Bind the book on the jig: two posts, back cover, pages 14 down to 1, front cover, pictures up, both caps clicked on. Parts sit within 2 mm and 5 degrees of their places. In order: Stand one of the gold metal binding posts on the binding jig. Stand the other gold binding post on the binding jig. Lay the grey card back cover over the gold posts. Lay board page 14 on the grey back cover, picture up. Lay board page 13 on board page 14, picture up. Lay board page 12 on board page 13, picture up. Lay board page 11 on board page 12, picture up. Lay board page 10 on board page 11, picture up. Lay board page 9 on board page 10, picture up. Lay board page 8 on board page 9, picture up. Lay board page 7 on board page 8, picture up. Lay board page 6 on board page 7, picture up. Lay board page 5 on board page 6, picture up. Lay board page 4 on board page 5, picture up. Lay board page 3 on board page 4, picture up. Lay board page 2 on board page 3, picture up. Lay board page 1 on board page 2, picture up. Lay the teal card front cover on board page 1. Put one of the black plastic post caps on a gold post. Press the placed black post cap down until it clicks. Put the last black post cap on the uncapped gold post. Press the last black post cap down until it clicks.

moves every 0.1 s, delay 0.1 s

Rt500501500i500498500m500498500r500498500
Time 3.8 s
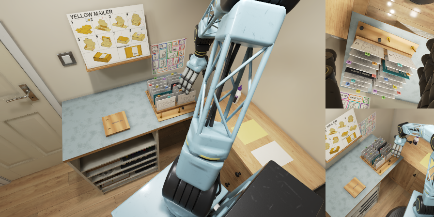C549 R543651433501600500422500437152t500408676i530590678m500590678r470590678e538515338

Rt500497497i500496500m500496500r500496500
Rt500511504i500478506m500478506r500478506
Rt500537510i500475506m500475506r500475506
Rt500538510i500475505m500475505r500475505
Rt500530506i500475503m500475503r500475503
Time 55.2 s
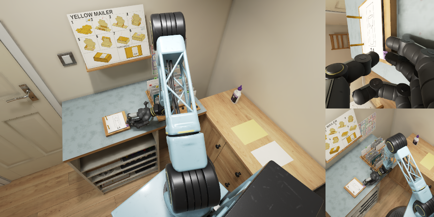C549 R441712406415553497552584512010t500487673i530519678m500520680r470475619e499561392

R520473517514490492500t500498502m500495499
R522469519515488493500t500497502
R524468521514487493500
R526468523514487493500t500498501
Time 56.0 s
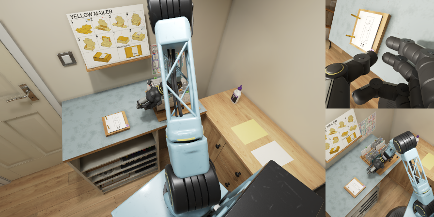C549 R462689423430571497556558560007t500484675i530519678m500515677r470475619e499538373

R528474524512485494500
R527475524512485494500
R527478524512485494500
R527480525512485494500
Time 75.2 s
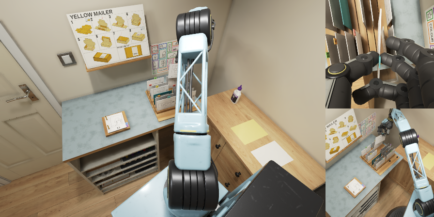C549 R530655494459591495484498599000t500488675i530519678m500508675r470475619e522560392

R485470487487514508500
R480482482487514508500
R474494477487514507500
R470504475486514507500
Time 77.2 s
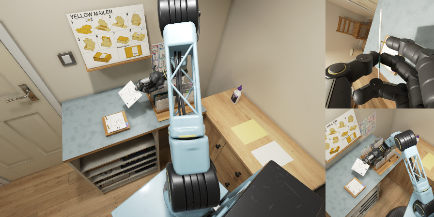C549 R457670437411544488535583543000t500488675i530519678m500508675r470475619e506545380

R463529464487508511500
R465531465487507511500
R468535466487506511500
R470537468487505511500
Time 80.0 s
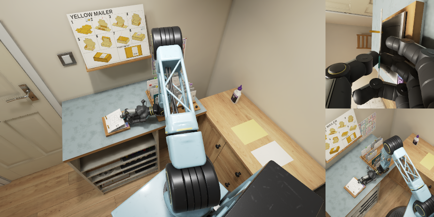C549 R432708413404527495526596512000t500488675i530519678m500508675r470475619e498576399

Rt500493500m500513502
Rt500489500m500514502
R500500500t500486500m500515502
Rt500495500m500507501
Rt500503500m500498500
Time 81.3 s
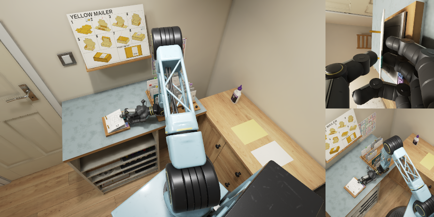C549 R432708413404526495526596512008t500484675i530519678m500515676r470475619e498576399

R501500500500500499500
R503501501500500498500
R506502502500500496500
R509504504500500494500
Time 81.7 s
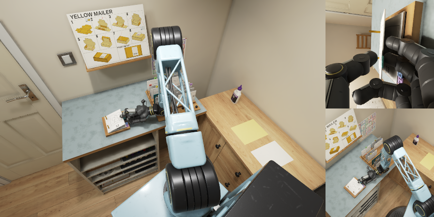C549 R432708413404528495527596512010t500484675i530519678m500517676r470475619e498575399

R512503505501500491500e491486492
R514502506503499489500
R514496506506497489500
R516489505511495490500
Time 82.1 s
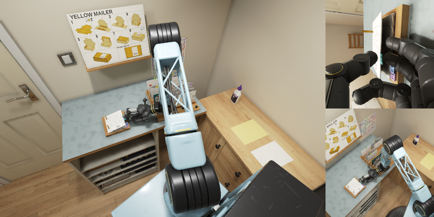C549 R436710415407536495535593513010t500484675i530519678m500517676r470475619e495570396

R519480506515492492500m500500501
R524474506516491494500t500499501
R529472509516490495500t500498501m500500502
R534471510516490495500t500498501
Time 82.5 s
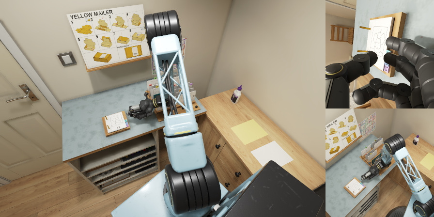C549 R443705417413548495545584531010t500484675i530519678m500517676r470475619e495559389

R536471512516489495500
R537471513516488495500e509475481
R540472515515488495500e509478483
R541472516515488495500e511480484
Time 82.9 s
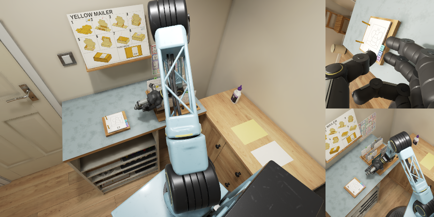C549 R459692422418557494544569558012t500482676i530519678m500517678r470475619e499547382

R542473517515488495500e513483487
R542475518515488495500e513486488
R543478519514487495500
R543480519514487495500
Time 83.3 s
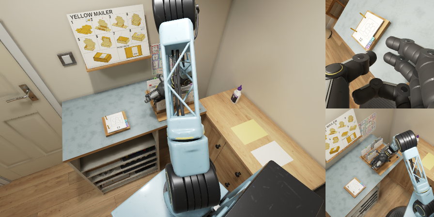C549 R476681429423564494537552577012t500482676i530519678m500517678r470475619e504540376

R545483520514487496500
R544486520513486496500
R544489520513486495500
R544493520513486495500e512504504
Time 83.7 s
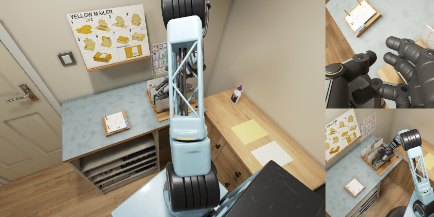C549 R492675435428569494526535590012t500482676i530519678m500517678r470475619e511538374

R544497520513486495500e512507507
R544502520512486495500e514510510
R544505519512486495500e516511511
R544507518512485495500e516513511
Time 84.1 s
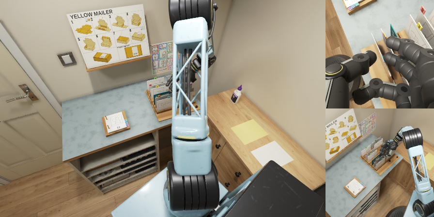C549 R510672443434575492508517598012t500482676i530519678m500517678r470475619e516540377

R542509517512485495500e516514511
R541510516512485495500e516514511
R538512514511485496500
R534514512510487496500
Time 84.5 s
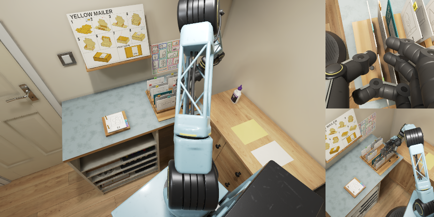C549 R530676451442581492485499599012t500482676i530519678m500517678r470475619e523546381

R523516508507490497500
R512514503
R502509501501499499500
R499504500
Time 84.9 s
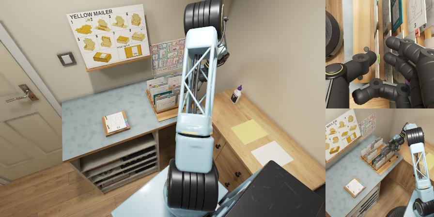C549 R541682455446584492471490595012t500482676i530519678m500517678r470475619e528551385

hold
hold
hold
R501505500
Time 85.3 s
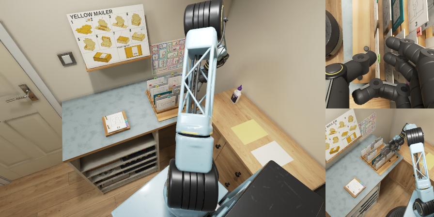C549 R541683455446584492471490595012t500482676i530519678m500517678r470475619e528551385

R501510500
R501515500
R500516500
R500515499
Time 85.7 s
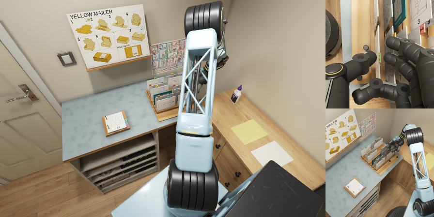C549 R541686455446584492471490595012t500482676i530519678m500517678r470475619e529553386

R500511499
R500507500
R500504500
R500502500
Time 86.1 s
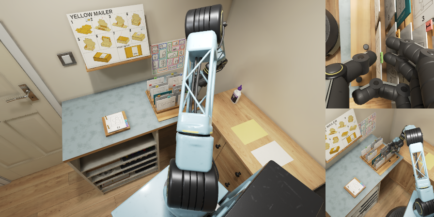C549 R541691455446584492471490595012t500482676i530519678m500517678r470475619e530556388

hold
hold
Rt500512497m500489497
Rt500514496m500483493
Rm500485493
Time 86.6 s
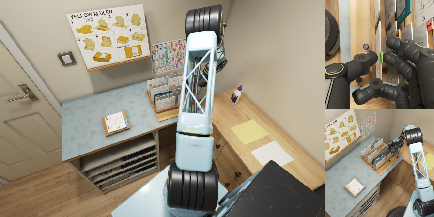C549 R541692455446584492471490595001t500487675i530519678m500512677r470475619e530556389

Rt500511496m500485492
Rt500516493m500481490
Rt500521490
Rt500524487
Rt500525486
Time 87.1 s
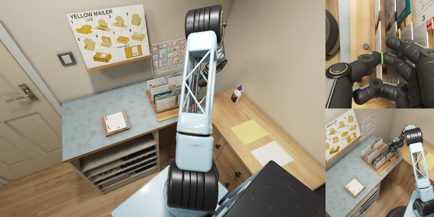C549 R541692455446584492471490595000t500492674i530519678m500512676r470475619e530556389

Rt500525485
hold
hold
R500494499
R501486498
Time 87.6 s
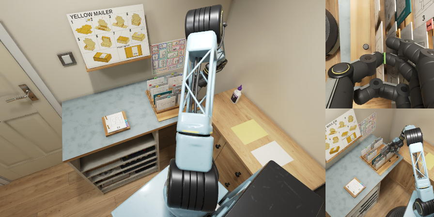C549 R541692455446584492471490595000t500496673i530519678m500515676r470475619e530556389

R501472498e494485490
R500461497
R495458489
R491462477499502501500
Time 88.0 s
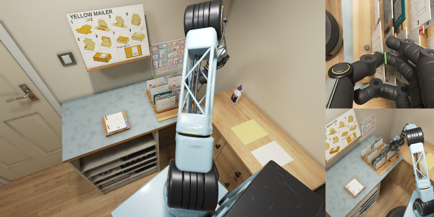C549 R541684454446584493471490595000t500496673i530519678m500515676r470475619e528550385

R484476462498507503500
R479491452498513505500
R474500448497516507500e495472471
R472501450496517508500
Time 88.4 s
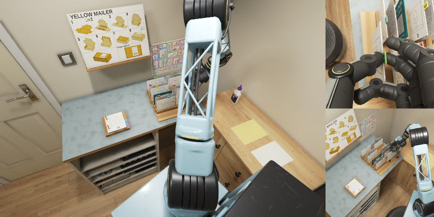C549 R535672441443582497481490598000t500496673i530519678m500515676r470475619e526537373

R468502454495517508500
R465503457494516509500
R463504462493516509500
R461505467492515510500
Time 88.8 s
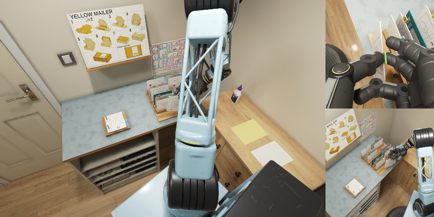C549 R522672422435575507506495600000t500496673i530519678m500515676r470475619e524528362

R459505473491515510500
R459506477490514510500
R457506482490513510500e491501504
R456507486490513510500e489504507
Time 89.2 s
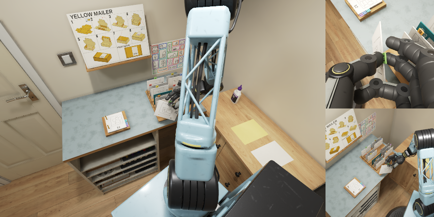C549 R508674412428568514525507597000t500496673i530519678m500515676r470475619e523525359

R455507490489513510500
R455507493488512510500
R455506496487512510500
R454507499486511509500
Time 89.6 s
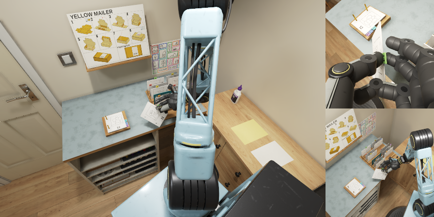C549 R490677407422560518540525588000t500496673i530519678m500515676r470475619e518527362

R454508502486511509500
R454508504486510509500
R455508506485510509500
R455508507485510509500
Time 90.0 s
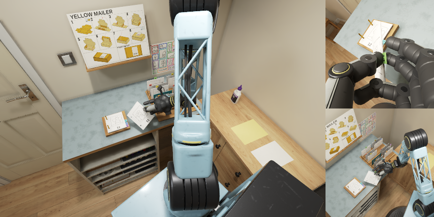C549 R468680407417553519548549572000t500496673i530519678m500515676r470475619e513532368

R456508509485510508500
R458509509485509508500
R460509510484509508500
R462510510484509508500
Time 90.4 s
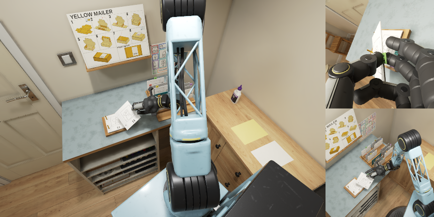C549 R452683410414548519550567555000t500496673i530519678m500515676r470475619e507538374

R465510510484508507500
R469511509484508507500
R474512508483508507500
R480514506483508507500
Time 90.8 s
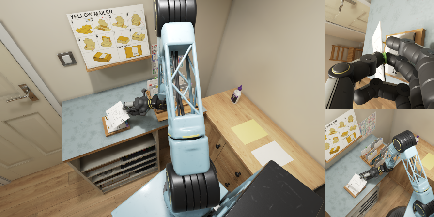C549 R436688414411543519546583530000t500496673i530519678m500515676r470475619e502545380

R488516504484507506500
R495517502486507506500
R499515501491505504500
R501511500
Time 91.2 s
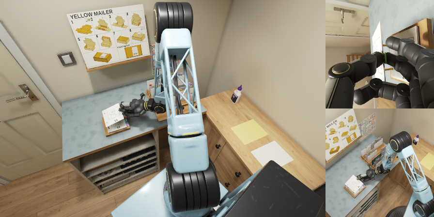C549 R430693416410539518541591508000t500496673i530519678m500515676r470475619e502553387

R500506499
hold
R500500500
hold
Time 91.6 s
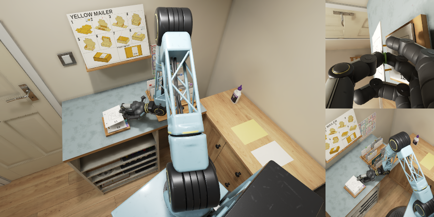C549 R430697416409538519539592501000t500496673i530519678m500515676r470475619e503556389

hold
R501504500501499501500
R501508500501499503500
R501510501501499503500
R500508501
